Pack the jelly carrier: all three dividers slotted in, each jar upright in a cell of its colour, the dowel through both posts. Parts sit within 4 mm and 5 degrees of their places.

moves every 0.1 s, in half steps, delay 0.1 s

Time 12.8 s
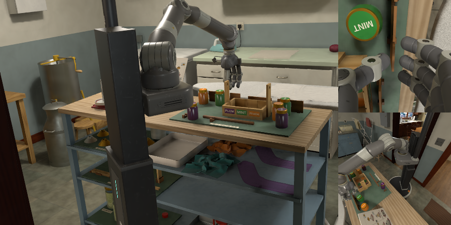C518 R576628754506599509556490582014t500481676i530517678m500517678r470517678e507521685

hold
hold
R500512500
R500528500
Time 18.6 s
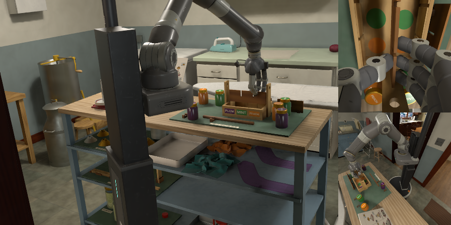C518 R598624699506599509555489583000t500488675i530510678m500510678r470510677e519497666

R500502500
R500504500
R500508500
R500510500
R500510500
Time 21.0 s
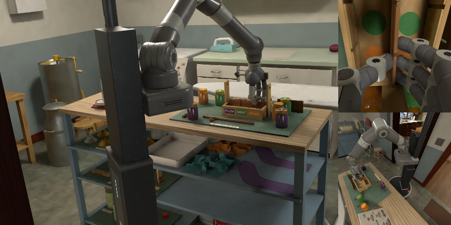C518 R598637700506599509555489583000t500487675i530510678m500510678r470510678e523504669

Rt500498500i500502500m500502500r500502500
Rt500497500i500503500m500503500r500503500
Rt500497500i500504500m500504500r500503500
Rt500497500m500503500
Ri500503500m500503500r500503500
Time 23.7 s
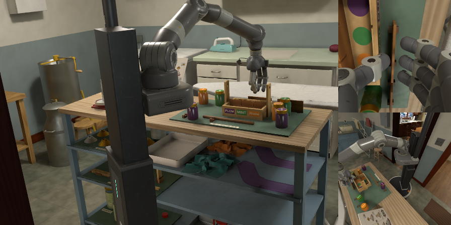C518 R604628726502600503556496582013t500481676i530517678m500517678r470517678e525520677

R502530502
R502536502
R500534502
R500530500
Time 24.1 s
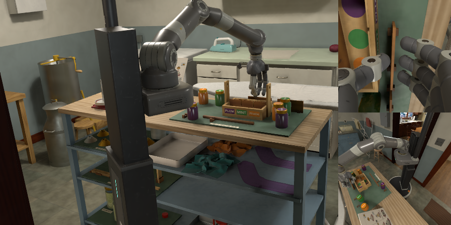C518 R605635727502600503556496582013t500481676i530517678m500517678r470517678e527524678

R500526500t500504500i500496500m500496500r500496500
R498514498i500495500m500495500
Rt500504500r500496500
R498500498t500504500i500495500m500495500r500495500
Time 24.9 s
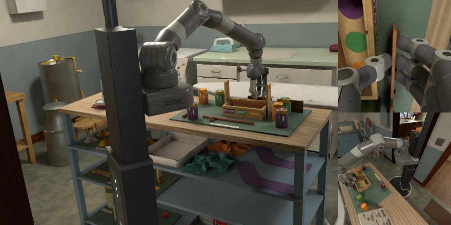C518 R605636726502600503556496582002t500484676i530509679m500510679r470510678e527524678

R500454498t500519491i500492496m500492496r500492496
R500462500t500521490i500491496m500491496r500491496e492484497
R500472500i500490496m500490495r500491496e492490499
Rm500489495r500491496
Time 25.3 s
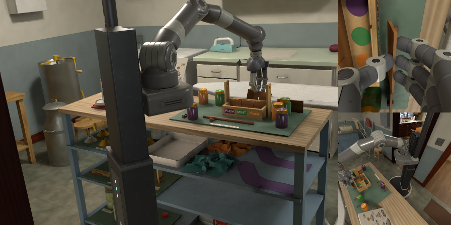C518 R605628726502600503556496582000t500493672i530507677m500509677r470505675e525520677

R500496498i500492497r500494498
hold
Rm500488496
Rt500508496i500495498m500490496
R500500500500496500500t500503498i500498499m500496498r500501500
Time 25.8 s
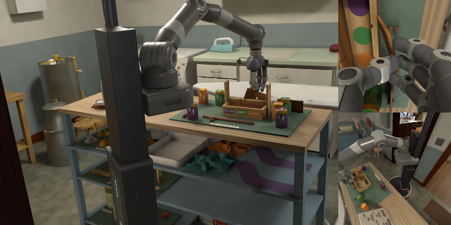C518 R605627726502600503557496582000t500495672i530505676m500511678r470499673e525520677

R500502500500492500500t500499500i500501500m500499499r500502500
R500502498500490500500t500498500i500503500m500501499r500503500
R500500498500488502500t500497500i500504500m500502499r500505500
R502500498502486504500t500493501i500509501m500504499r500510502
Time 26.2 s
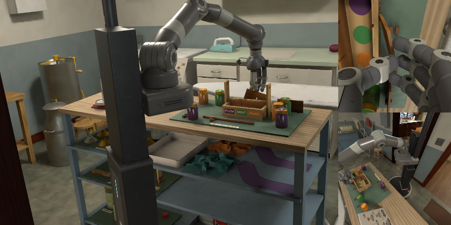C518 R604628726502600503552496585000t500494672i530506676m500513679r470501673e526519677

R502502496502484504500t500491502i500509501r500512503
R500502496502482504500t500491503r500511504
R500500498502482504500t500493503i500504501r500508503
R500500498499482506500t500495502i500503501
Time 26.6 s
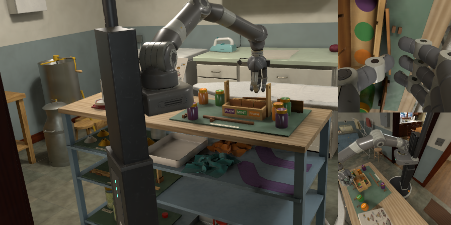C518 R605628726498600504540497591009t500485674i530515677m500517678r470513677e529519675

R502502496499484506500r500503501
R500502498500490504500t500498501
hold
Rt500499500
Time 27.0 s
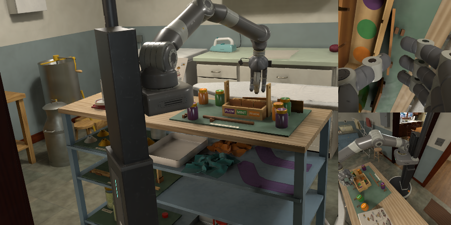C518 R605628725495600503532499595013t500482675i530517678m500517678r470517678e532521674

Rt500499500
R500500496t500495500i500504500m500504500r500504500
R489500485502504498500r500505500
R475500469502506496500r500504500
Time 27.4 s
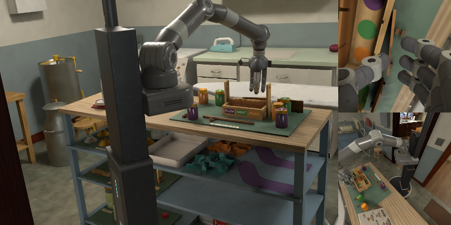C518 R605629725495600503532498595017t500479676i530519678m500519678r470519678e531519674

R461498452502510496500i500502500e456444496
R452500439502514496500
R448500436502514496500
R452500439503514494500
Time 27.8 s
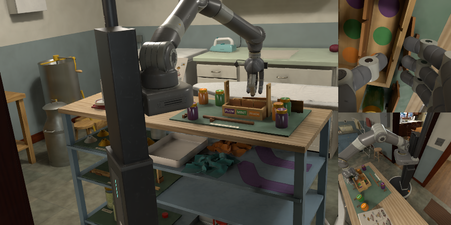C518 R596629714498600506540495592022t500476676i530521678m500521678r470521678e521505671

R454500441503514494500
R452502439502514496500
R452500439500514496500e464458480
R454500441500512496500e464464482
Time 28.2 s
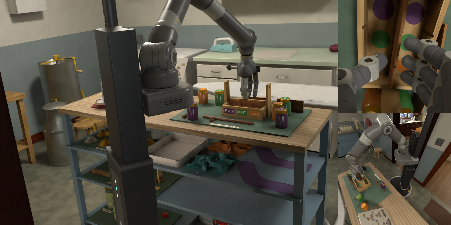C518 R585629700503600509549491587022t500476676i530522678m500521678r470522678e513494666

R462502456500510498500
R475502469500508498500
R489500485
hold
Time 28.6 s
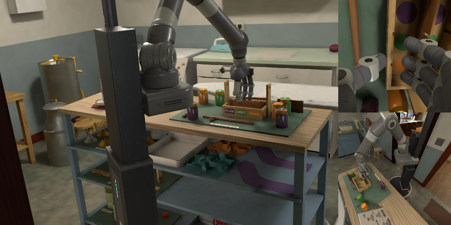C518 R579629692506599510554489583022t500476676i530522678m500521678r470522678e509489663

R500500500
hold
R500502500
R500516500
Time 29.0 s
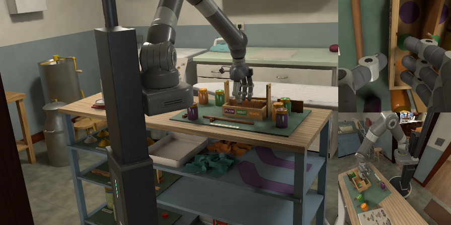C518 R578629691506599509555489583022t500476676i530522678m500521678r470522678e509489663

R500532500
R500542498
R500546500
R500538500
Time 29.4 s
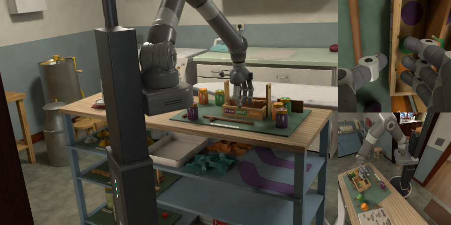C518 R578635691506599509555489583022t500476676i530522678m500521678r470522678e512492665

R500528498
R495514493
R491504487
R491498485
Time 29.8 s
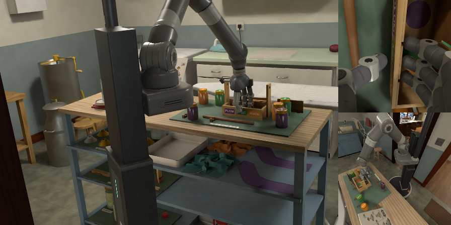C518 R578642691506599509555489583022t500476676i530522678m500521678r470522678e515495666

R490498483
R490498483i500499500m500499500
R489498485
R495490493r500498500
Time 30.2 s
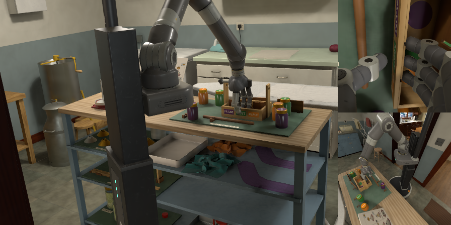C518 R576641687506599509555489583023t500476676i530523678m500523678r470523678e515493664

R500482500i500498500
R500468502i500499500
R500458502r500499500e473482493
R500460500r500501500
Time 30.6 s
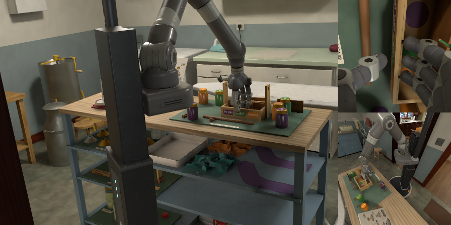C518 R575636687506599509555489583023t500476676i530521678m500522678r470521678e511489662

R500470500r500501500
R502484500
hold
hold
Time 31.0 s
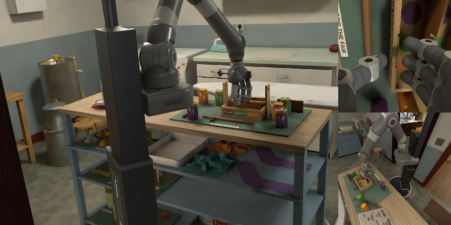C518 R575631687506599509555489583023t500476676i530521678m500522678r470522678e509487661

R509490511500498500500t500504500i500496500m500496500r500496500
R522482524500496500500t500507498i500496499m500497499r500496499
R538486544500494500500t500503500i500497500m500497500r500497500
R552494560500490500500t500508498i500496499m500496499r500496499
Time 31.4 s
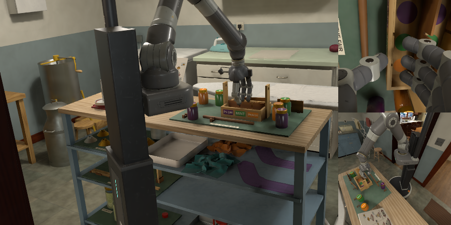C518 R578628691506599509553489584016t500480675i530518678m500519678r470519678e510489663

R557498568500488500500t500514494i500492497m500492497r500492497
R557500568500490500500t500502500i500498500m500499500r500499500e527548531
R556500566500490500500t500495502i500502501m500502501r500502501e529550529
R556500566502488500500e534550524
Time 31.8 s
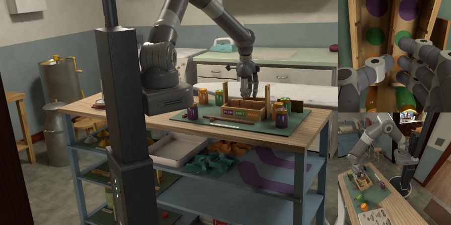C518 R589628704505599509547490588002t500489672i530513676m500514676r470514676e515497668

R558500566502488498500e538552520
R556500564502490498500e539552516
R543498551502492498500
R529500533
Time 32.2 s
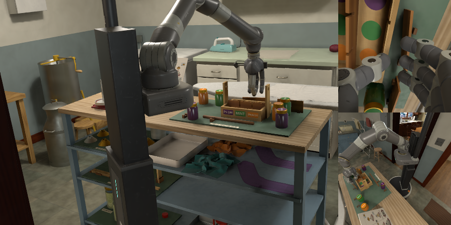C518 R603628720504599510539490592014t500481676i530517678m500517678r470517678e525511673

R513498513502498500500
R504498504
hold
hold
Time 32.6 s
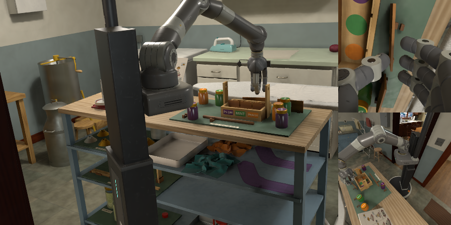C518 R605628723504599510537489592014t500480676i530517678m500517678r470517678e526513673

R500514498
R500530498
R500540498
R500540500
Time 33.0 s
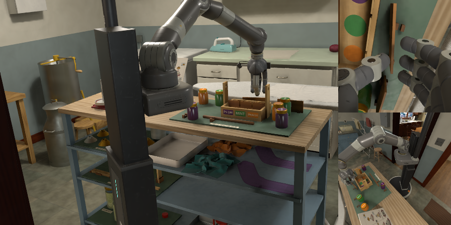C518 R605632723504599510537489592014t500480676i530517678m500517678r470517678e528516674

R498534500
R500526500
R500514500
hold
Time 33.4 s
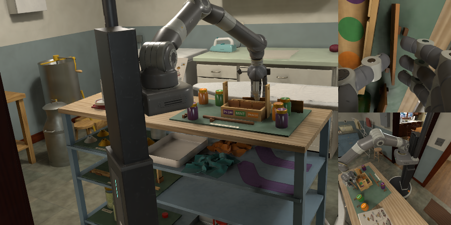C518 R605639723504599510537489592014t500480676i530517678m500517678r470517678e529519675

hold
Rt500504500i500496500m500496500r500496500
Rt500505500i500495500r500495500
Ri500495500m500496500r500495500
Rt500505500i500495500m500495500r500495500
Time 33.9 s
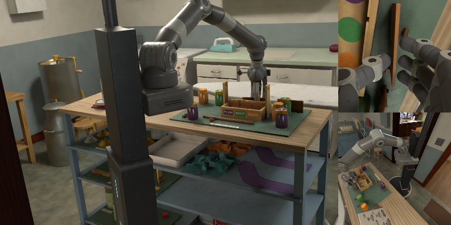C518 R605639723504599510537489592008t500484676i530514678m500514678r470514678e529519675

Rt500505500i500495500r500495500
Rt500502500i500495500m500495500r500495500
Rt500499500i500500499m500495500r500500499
Rt500508497i500496498m500497499r500496498
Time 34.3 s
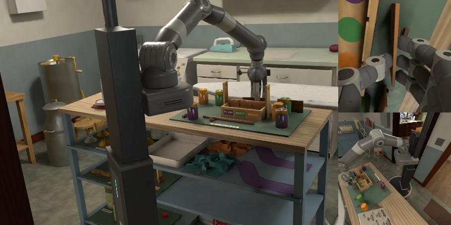C518 R605639723504599510537489592002t500485677i530510679m500511678r470511679e529519675

Rt500517493i500493497m500494497r500493497
Rt500523489i500489496m500491496r500489496
R500498500m500491495
R500488500i500488495m500489495r500488495
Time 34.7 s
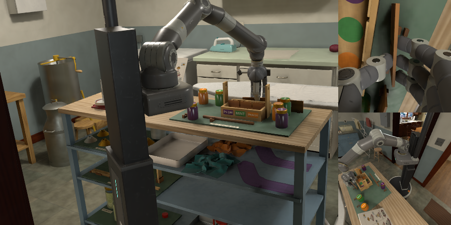C518 R605639723504599510537489592000t500487676i530510678m500510678r470510678e529519675

R500474500
R500460500
R500454500
R500462500e486484499
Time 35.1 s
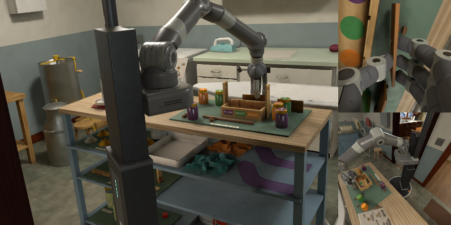C518 R605633723504599511537489592000t500487676i530510678m500510678r470510678e527514673

R500474498
R500486500
hold
hold
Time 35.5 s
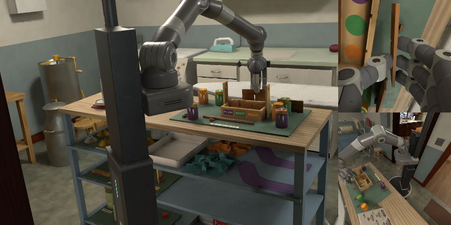C518 R605628723504599511537489592000t500487676i530510678m500510678r470510678e526513674

hold
R500480500
R498460498500502500500
R495442491500512500500
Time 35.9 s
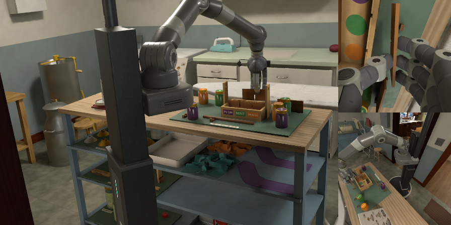C518 R605625723504599510537489592000t500487676i530510678m500510678r470510678e525511673

R493438487500522500500
R491458485498528500500
R490486481498534500500
R488500483500538500500
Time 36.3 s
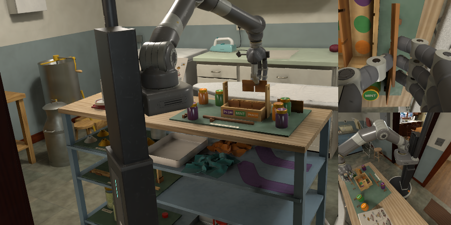C518 R604615720506599509553489584000t500487676i530510678m500510678r470510678e520505672

R488500481500538500500
R488500479500536500500e473500511
R488500479498536502500
R488500481498536502500
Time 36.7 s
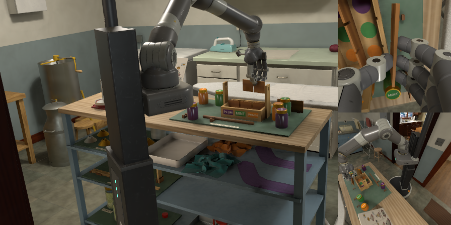C518 R601615715508599507575489566000t500487676i530510678m500510678r470510678e514504674

R490500479500536500500
R490500479500536500500
R488500479500536500500
R488502481500536500500
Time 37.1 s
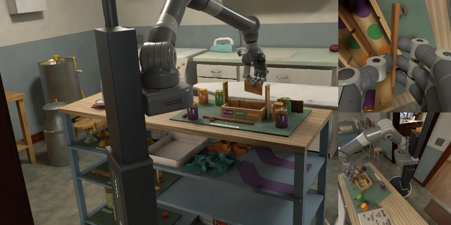C518 R599615711509599505590489542000t500487676i530510678m500510678r470510678e509503675

R490500481498536500500
R488500479498536500500
R490500479500536500500e475508511
R490498481500536500500
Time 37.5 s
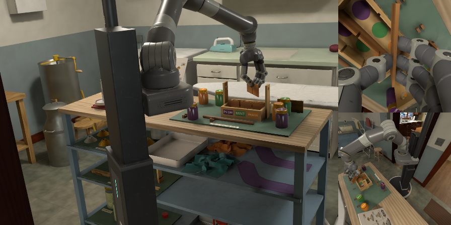C518 R596615706511599502598489516000t500487676i530510678m500510678r470510678e504504677

R490498481500536500500
R488500479500536500500
R488500481500534500500
R490500481500534500500
